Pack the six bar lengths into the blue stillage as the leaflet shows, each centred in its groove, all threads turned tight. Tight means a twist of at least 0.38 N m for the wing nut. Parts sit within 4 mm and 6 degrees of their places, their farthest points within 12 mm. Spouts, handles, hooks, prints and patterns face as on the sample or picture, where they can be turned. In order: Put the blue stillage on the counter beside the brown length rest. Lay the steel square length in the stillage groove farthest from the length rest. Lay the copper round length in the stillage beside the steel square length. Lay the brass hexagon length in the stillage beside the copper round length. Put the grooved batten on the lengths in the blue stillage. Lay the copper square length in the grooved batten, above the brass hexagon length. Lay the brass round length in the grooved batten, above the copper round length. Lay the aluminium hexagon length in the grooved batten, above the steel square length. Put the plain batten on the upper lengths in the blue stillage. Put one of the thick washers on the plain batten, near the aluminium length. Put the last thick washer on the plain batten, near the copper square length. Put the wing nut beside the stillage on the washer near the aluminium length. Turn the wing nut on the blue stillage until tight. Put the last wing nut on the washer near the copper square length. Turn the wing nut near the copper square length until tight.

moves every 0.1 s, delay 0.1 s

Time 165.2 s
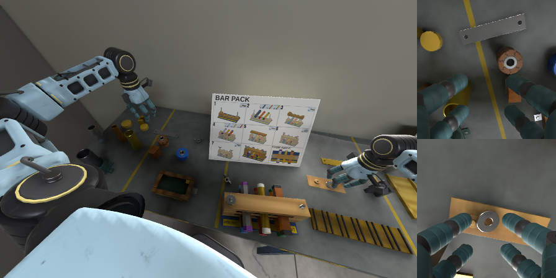C549 R627631309503600500400504502028t519479631i519523631m481522631r481478631e615562234 L430598373500600500587500451038t519527631i519474631m481473631r481527632e392550306 E529550

R499522499t500499501i500500501m500500501r500499501
R499518499t500499500m500501500
hold
R500505498
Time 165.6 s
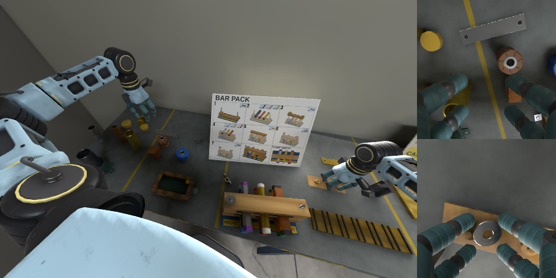C549 R626639310510599500401510501023t519480631i519520631m481519631r481480631e614565235 L430599373500600500587500451038t519527631i519474631m481473631r481527632e392550306 E529550

R501504498
hold
Rt500505500i500497501m500497501r500506500
hold
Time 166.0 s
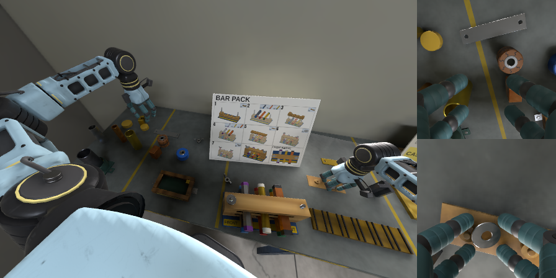C549 R627639310510599500401510501023t519480631i519519630m481518630r481480631e614565236 L430599373500600500587500451038t519527631i519474631m481473631r481527632e393550306 E529550

Rr500506500
Rt500505500i500496500m500496500r500506499
Ri500495500m500495500r500505500
Rt500505500
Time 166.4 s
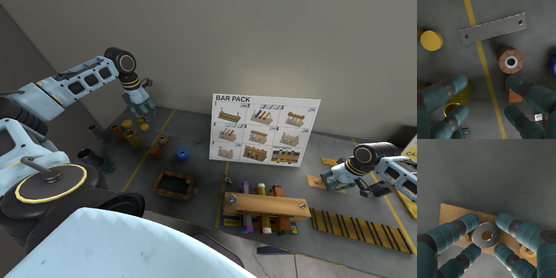C549 R627639310510599500401510501014t519486631i519517631m481515631r481487631e614565236 L430599373500600500587500451038t519527631i519474631m481473631r481527632e393550307 E529550

Ri500496500m500496500
Rt499500500i500496500
Rt500503498i500495498m500495498r500506497
Rt500507497i500490496m500490496r500512495
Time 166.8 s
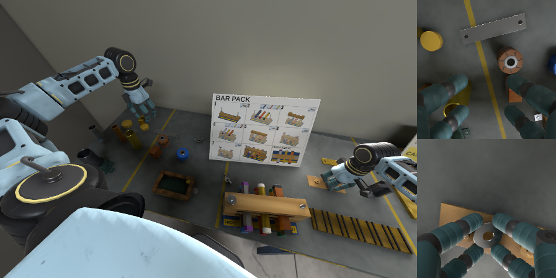C549 R627639310510599500401510501009t519488631i519513631m481512631r481489632e614565236 L430599373500600500587500451038t519527631i519474631m481473631r481527632e393550307 E529550

Rt500511495i500485493m500485493r500517492
Rt500509496i500487494r500515493
hold
hold
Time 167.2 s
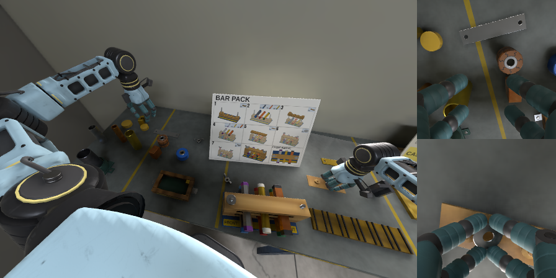C549 R627639310510599500401510501000t519494629i519510629m481507629r481493630e614565236 L430599373500600500587500451038t519527631i519474631m481473631r481527632e393550306 E529550

Rt499504498i500490496m500492496r500511494
Rt499498500i500497499m500499499r500503497
Rt499491502i500505501m500507502r500493500
Rt499489502i500507502m500510502r500490501
Rt499490503i500508503m500510503r500490502
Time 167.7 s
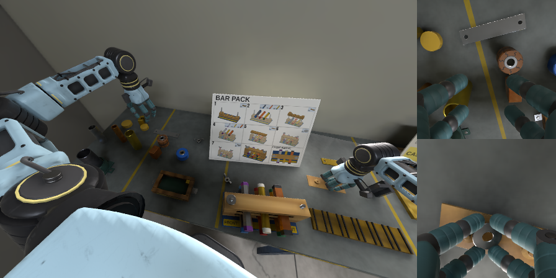C549 R627639310511599500401511501007t519489630i519512629m481510629r481489630e614565236 L430599373500600500587500451038t519527631i519474631m481473631r481527632e393550306 E529550

R501501498i500508503m500510503
Rt500499501i500508503m500509503r500497501
R498502499t500501499i500508502m500509502r500499500
Rt500501499i500508502m500509502r500501500
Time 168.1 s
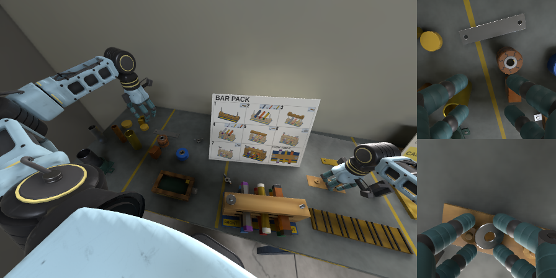C549 R627639310511599500401511501017t518482632i519515630m481515630r481482631e614565236 L430599373500600500587500451038t519527631i519474631m481473631r481527632e392550306 E529550

Ri500508503
Ri500508503m500508503
Ri500509503m500508503
hold
Ri500509502
R499504499500499501500m500508502
R499503499500499503500i500509502
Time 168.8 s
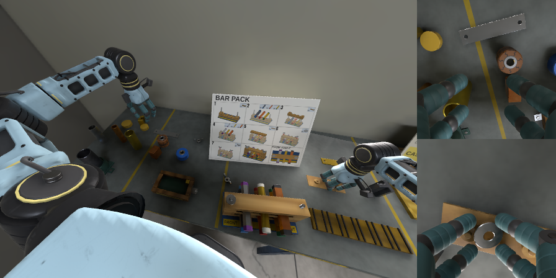C549 R627639310511599500401511501018t518482631i519516631m481517631r481483631e614565236 L430599373500600500587500451038t519527631i519474631m481473631r481527632e393550307 E529550

R499503499500500505500t500505500i500499501m500499501r500505500
R499502499500500504500i500496501m500496501
R500502499i500496500m500496500r500505500
Rt500504500i500495500m500495500r500504500
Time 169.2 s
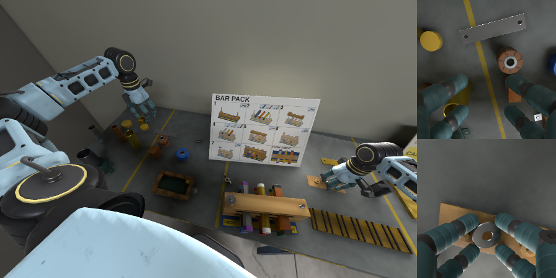C549 R626639310506600500400506501014t518486631i519515631m481516631r481486631e614565236 L430599373500600500587500451038t519527631i519474631m481473631r481527632e393550307 E529550

Rt500502500i500496499m500496499r500504499
Rt500505498i500491497m500491497r500508497
hold
Rt500505498i500492497m500492497r500508497
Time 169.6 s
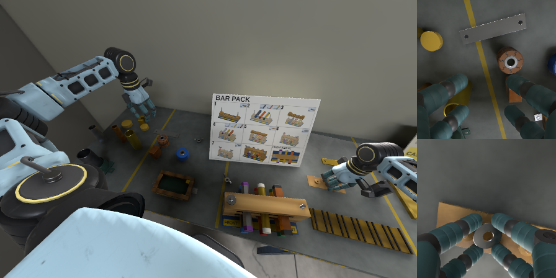C549 R626639310506600500400506501007t518489631i519512631m481512631r481489631e614565236 L430599373500600500587500451038t519527631i519474631m481473631r481527632e393550306 E529550

hold
hold
R501500498
R501498498
R501495498
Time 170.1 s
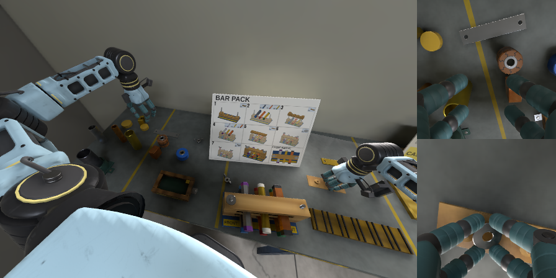C549 R626639310506600500400506501003t519491630i519510630m481510630r481491630e614565236 L430599373500600500587500451038t519527631i519474631m481473631r481527632e392550306 E529550

R501493498
R500491498
R500491498i500495498
R500492498r500505498
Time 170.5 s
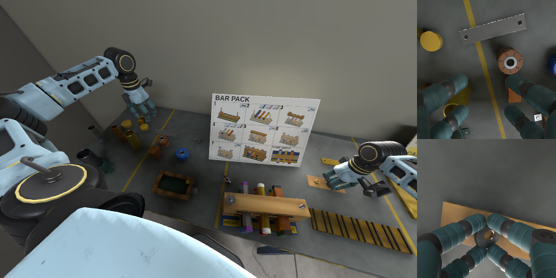C549 R626637310506600500400506501000t519492629i519508630m481508629r481493630e614565235 L430598373500600500587500451038t519527631i519474631m481473631r481527632e392550306 E529550

hold
hold
hold
hold
R497498500501503503500
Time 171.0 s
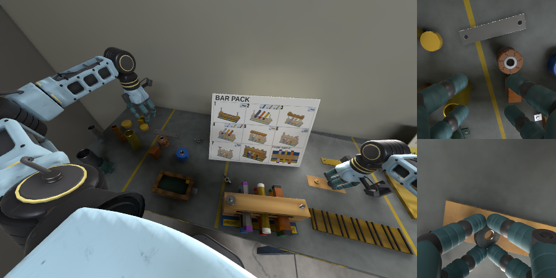C549 R626636310506600500400506501000t519492629i519508630m481508629r481493630e614564235 L430598373500600500587500451038t519527631i519474631m481473631r481527632e392550306 E529550

R494497501502507507500
R491496502503510511500
R490495502503512513500
R490496502503513514500
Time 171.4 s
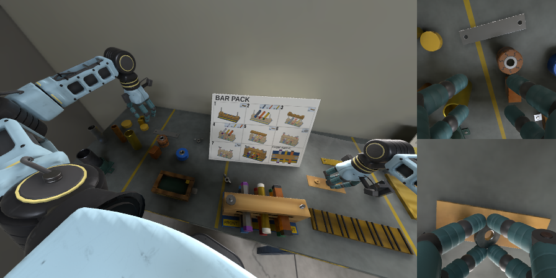C549 R624635310498600502400498508000t519492629i519508630m481508629r481493630e614564234 L430599373500600500587500451038t519527631i519474631m481473631r481527632e392550306 E529550

R491496502503513514500
R491498502503513514500
R493500501504513514500
R494502500504513514500
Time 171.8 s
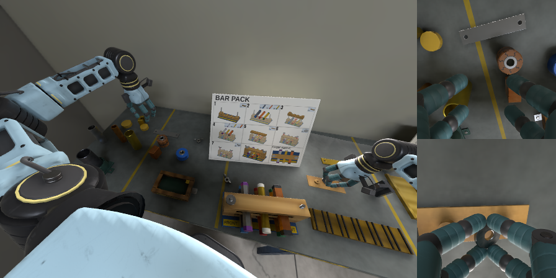C549 R621634312483598507404482523000t519492629i519508630m481508629r481493630e614566234 L430599373500600500587500451038t519527631i519474631m481473631r481527632e392550306 E529550

R495502500504513514500
R495503500503513514500
R494503500503513514500
R494504500503513514500
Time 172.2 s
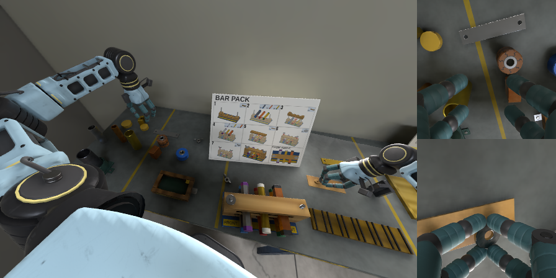C549 R618635312469594514413466536000t519492629i519508630m481508629r481493630e614568232 L430598373500600500587500451038t519527631i519474631m481473631r481527632e392550306 E529550

R495503500504513514500e500505494
R495503499504511513500
R496502499503510511500
hold
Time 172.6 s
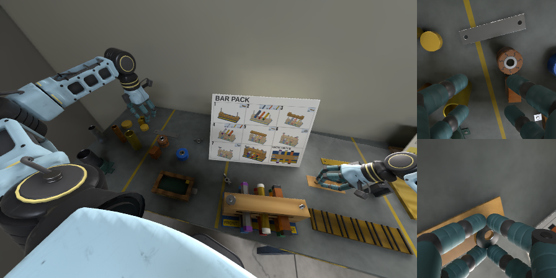C549 R616636313458588523425452545000t519492629i519508630m481508629r481493630e614571230 L430599373500600500587500451038t519527631i519474631m481473631r481527632e392550306 E529550

hold
hold
hold
R500501499
R500503499
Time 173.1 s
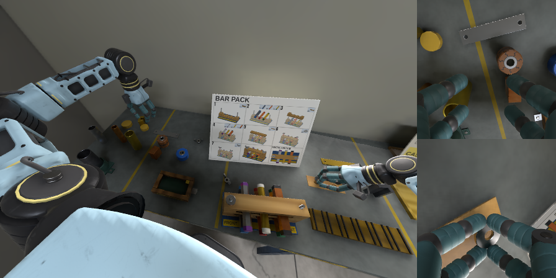C549 R616636313455586526429448548000t519492629i519508630m481508629r481493630e614572228 L430599373500600500587500451038t519527631i519474631m481473631r481527632e392550306 E529550

R500505499
R500506499
hold
hold
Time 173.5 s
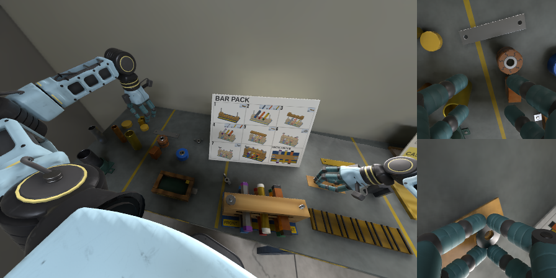C549 R616638313455586526429448548000t519492629i519508630m481508629r481493630e614572229 L430599373500600500587500451038t519527631i519474631m481473631r481527632e392550306 E529550

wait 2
Rt500501500i500496499m500497499r500504499
Rt500498501i500501500m500501500r500499500
Rt500494501i500505501m500505501r500494501
Rt500493501i500507501m500507501r500492501
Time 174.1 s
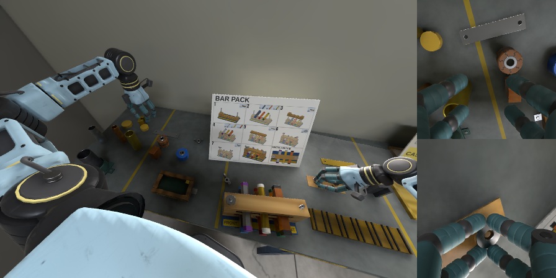C549 R616639313455586526429449548000t519492630i519508630m481508630r481493630e614573229 L430599373500600500587500451038t519527631i519474631m481473631r481527632e392550306 E529550

Rt500494501r500492501
Rt500497501r500496501
R499499499499500498500t500494500i500506500m500506500r500491500
R499498499497500495500t500493500r500490500
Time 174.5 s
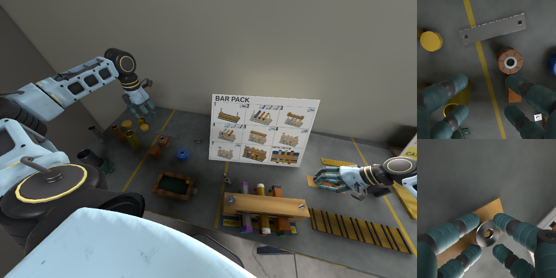C549 R616638313455586526429448548013t519485631i519515631m481515631r481487631e614573229 L430599373500600500587500451038t519527631i519474631m481473631r481527632e392550306 E529550

R497497499495500490500t500493500r500490500
R496498500492500486500t500494500r500491501
R496499500490500482500
R496500501489500481500t500498500i500499500r500496501
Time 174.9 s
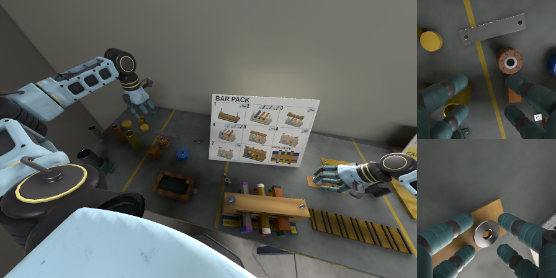C549 R615638313463591521425458550025t519479631i519519631m481519631r481479630e614571229 L430599373500600500587500451038t519527631i519474631m481473631r481527632e392550306 E529550

R496501501489500480500t500505499i500494498m500494498r500505499
R496503501489499480500t500507499i500492498m500492498r500509498
R497503501490499481500i500493498r500509498
R498503501492500484500t500504499r500506499
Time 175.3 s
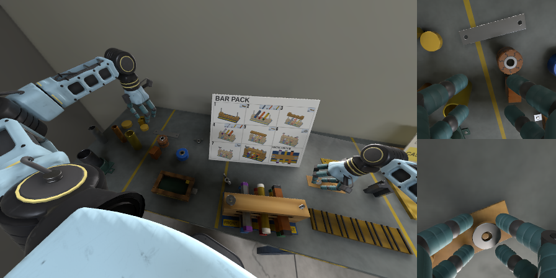C549 R615639313484598509418482554018t519481630i519515630m481516629r481481630e613568234 L430599373500600500587500451038t519527631i519474631m481473631r481527632e392550306 E529550

R499502500494500488500t500497501i500507502m500507502r500496502
Rr500495502
Ri500508502
Ri500504501m500503501
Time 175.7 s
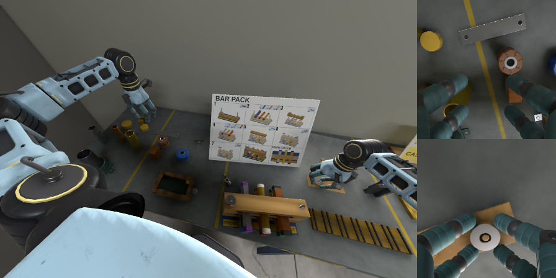C549 R614639314500600501416499554020t519481630i519517630m481517630r481482630e612567238 L430599373500600500587500451038t519527631i519474631m481473631r481527632e392550306 E529550

Ri500501500
hold
Rt500504500i500495500m500495500r500504500
hold
Rt500504500i500495500m500495500r500504500
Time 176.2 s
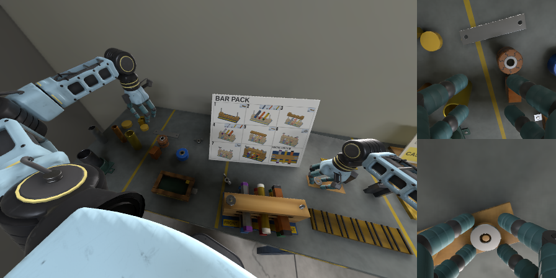C549 R614640314500600500416500554020t519482631i519518631m481518631r481482631e612567239 L430599373500600500587500451038t519527631i519474631m481473631r481527632e392550306 E529550

Rt500504500i500495500m500495500r500504500
Rt500504500i500495500m500495500r500504500
Rt500504500i500495500r500504500
Ri500499500m500499500r500502500
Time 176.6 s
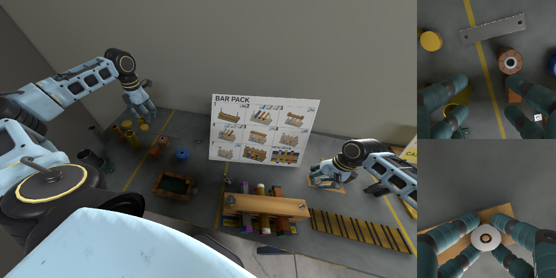C549 R614640314500600500416500554010t519487631i519512631m481512631r481486631e612567239 L430599373500600500587500451038t519527631i519474631m481473631r481527632e392550306 E529550

Rt500503499i500494498m500494498r500506498
Rt500506497i500488495m500488495r500511495
Rt500509496i500484492m500484492r500515493
Ri500486493m500486493
Rt499508497i500486494m500486494r500514494
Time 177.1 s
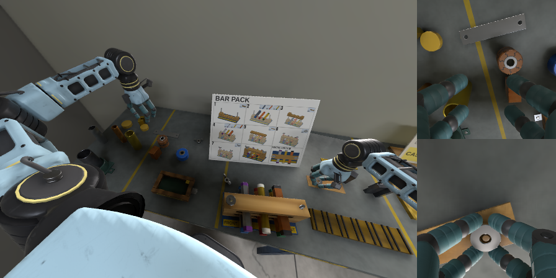C549 R614640314500600500416500554004t519489630i519509630m481509630r481489630e612567239 L430599373500600500587500451038t519527631i519474631m481473631r481527632e392550306 E529550

Rt499508497i500487494
hold
Rm500488494
hold
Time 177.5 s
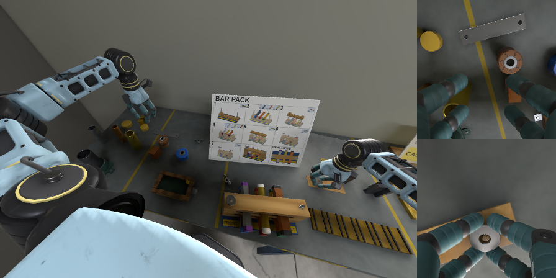C549 R614640314500600500416500554002t519490630i519508630m481507630r481490630e612567239 L430599373500600500587500451038t519527631i519474631m481473631r481527632e392550306 E529550

hold
R500488499
R499474498e504487499
R498456498e506480497
R496445496e507476495
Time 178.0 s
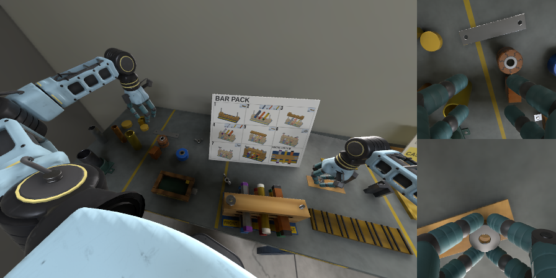C550 R614635314500600500416500554002t519490630i519508630m481507630r481490630e612566238 L430599373500600500587500451038t519527631i519474631m481473631r481527632e392550306 E529550

R490440491
R481441485
R470450476
R461460470
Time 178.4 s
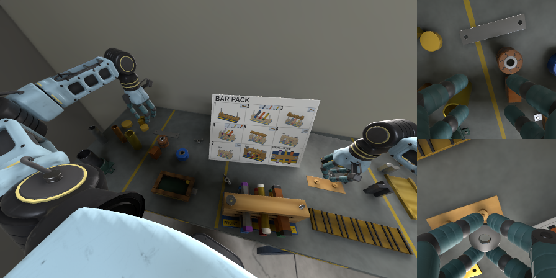C549 R610616311501600501416500554002t519490630i519508630m481507630r481490630e615558234 L430599373500600500587500451038t519527631i519474631m481473631r481527632e392550306 E529550

R453474464
R449484461
R446493460e505495484
R446498459e503496488
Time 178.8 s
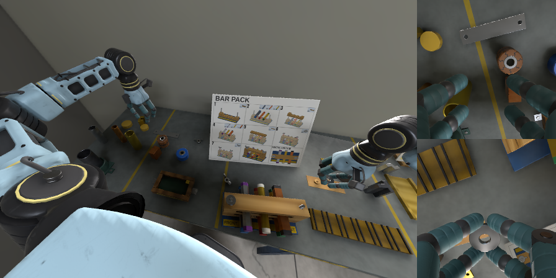C549 R595607300501600501416500554002t519490630i519508630m481507630r481490630e618555227 L430599373500600500587500451038t519527631i519474631m481473631r481527632e392550306 E529550

R446501460e502498492
R449503461
R457506467
R468507474
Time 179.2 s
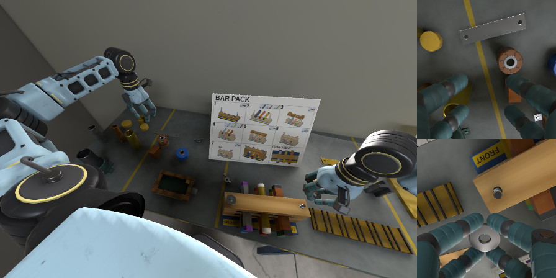C549 R577607288501600501416500554002t519490630i519508630m481507630r481490630e619553223 L430598373500600500587500451038t519527631i519474631m481473631r481527632e392550306 E529550

R481506484
R491504492
hold
hold
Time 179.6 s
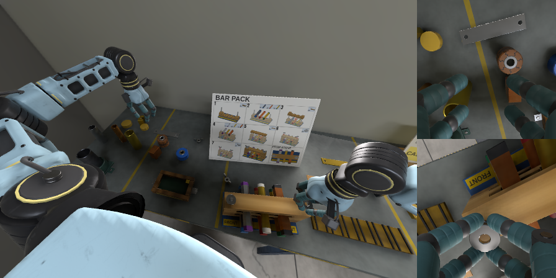C549 R571609283500600500416500554002t519490630i519508630m481507630r481490630e619554223 L430598373500600500587500451038t519527631i519474631m481473631r481527632e393550306 E529550

hold
R500504498
R500509498499500501500
R501513498
R501513498
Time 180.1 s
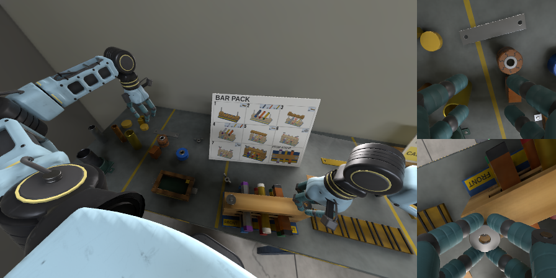C549 R571610283500600500416500554002t519490630i519508630m481507630r481490630e619555223 L430598373500600500587500451038t519527631i519474631m481473631r481527632e393550306 E529550

R500509498
hold
hold
hold
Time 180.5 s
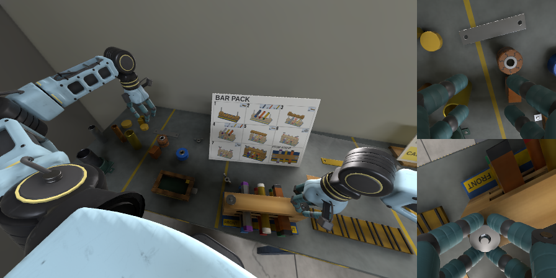C549 R571613283499600499416500554002t519490630i519508630m481507630r481490630e619556223 L430598373500600500587500451038t519527631i519474631m481473631r481527632e392550306 E529550

Rt499506497i500489495m500490495r500511495
R500500499t499499499i500499498m500500498r500503498
Rt499491501i500509501m500511501r500493501
Rt499489501i500513501m500514501r500489501
Rt499490502i500513502m500514502r500488502
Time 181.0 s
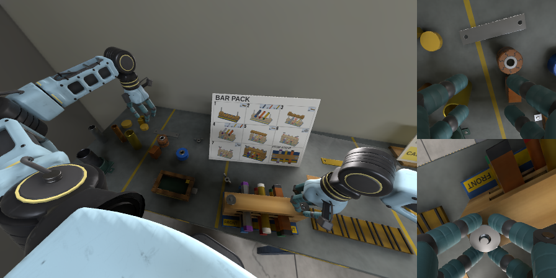C549 R571613283500600499416500554007t519487630i519511630m481510629r481488629e619556223 L430598373500600500587500451038t519527631i519474631m481473631r481527632e392550306 E529550

R500500498t500492501i500511501m500511501r500489501
Rt500495501i500508501m500508501r500494501
Ri500506500m500506501r500499500
Rt500499500i500501500m500502500r500502500
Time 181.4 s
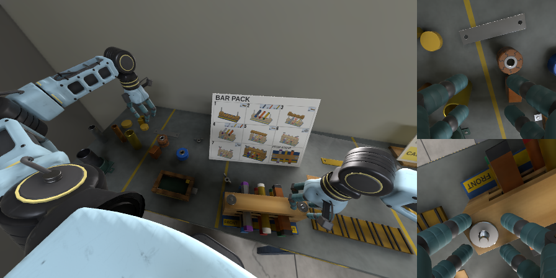C549 R571613283499600499416500554030t518477631i519523631m481523631r481476631e619556223 L430598373500600500587500451038t519527631i519474631m481473631r481527632e393550306 E529550

Rt500505499i500491498m500491498r500509498
R500495499501499500500t500504499i500491498m500492498r500507498
R498484500501498500500t500501499i500497499m500497499r500501499
R491477504501494500500t500495501i500506501m500504501r500493501
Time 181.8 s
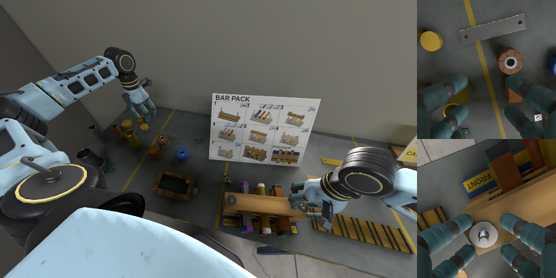C549 R571613283499600499416500554023t518480630i519519630m481521630r481482630e619556223 L430598373500600500587500451038t519527631i519474631m481473631r481527632e393550306 E529550

R480479511500487500500t500493501i500509501m500507501r500491501
R471487517500481500500t500503501i500498501m500498501r500502501
R466494521500478500500t500505501i500496501m500496501r500504501
R465497522500477500500t500505500i500496500r500504500
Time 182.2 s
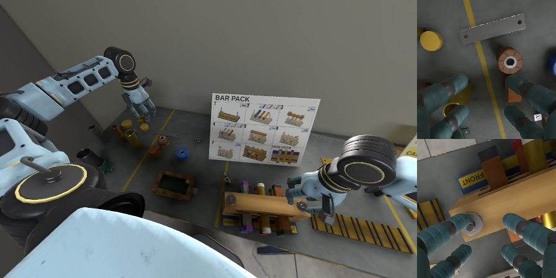C549 R566606286500600500410500544032t518475631i519524631m481524631r481476631e617554230 L430598373500600501587500451038t519527631i519474631m481473631r481527632e392550307 E529550

R465499521501477500500t500505500i500496500m500495500r500504500
R465499520501477500500t500505498i500495498m500495498r500505498
R465500520501477500500t500502500i500497500m500498500r500503500e477499536
R465500521501477500500t500504499i500495499m500494499r500505499e476496535
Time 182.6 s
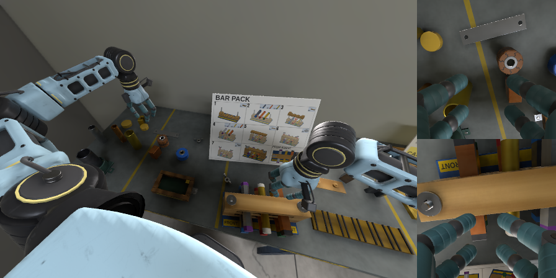C549 R554606294500600499402500519019t518483631i519518631m481517631r481482631e611555243 L430598373500600500587500451038t519527631i519474631m481473631r481527632e393550306 E529550

R464500521501477501500t500499501i500502501m500501501r500498501 Le501499501
R465500521501477501500i500501501m500501501r500499501
R465499521501477501500
R465501521501477500500m500501500
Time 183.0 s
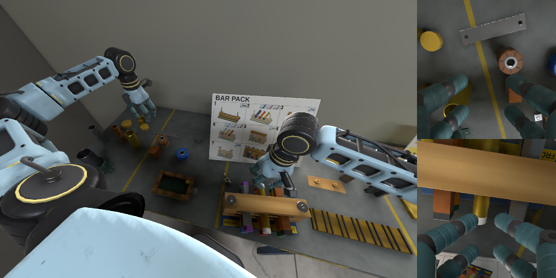C550 R542606301500600499400500492016t518484631i519516631m481516631r481484631e603554255 L430599373500600500587500451038t519527631i519474631m481473631r481527632e393550306 E529550

R465503520501477500500
R464507520501477500500
R465513521501477500500
R467524519501478501500
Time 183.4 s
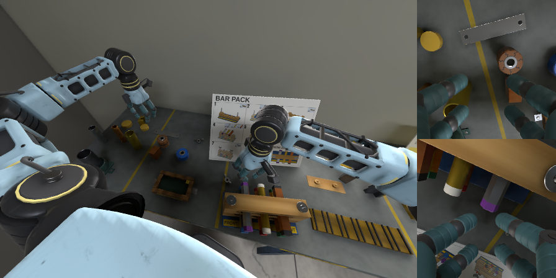C549 R531608309500600499406500466018t518483631i519517631m481516631r481483631e593554264 L430599373500600500587500451038t519527631i519474631m481473631r481527632e393550306 E529550

R471537517501481501500
R478544512501486501500
R487543507501491500500
R494532502
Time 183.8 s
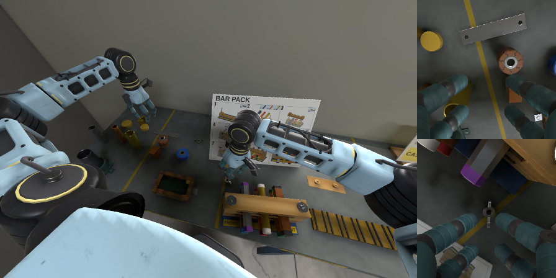C550 R521618315500600499416500446018t518483631i519517631m481516631r481483631e583559270 L430599373500600500587500451038t519527631i519474631m481473631r481527632e393550306 E529550

R499519499
hold
hold
hold
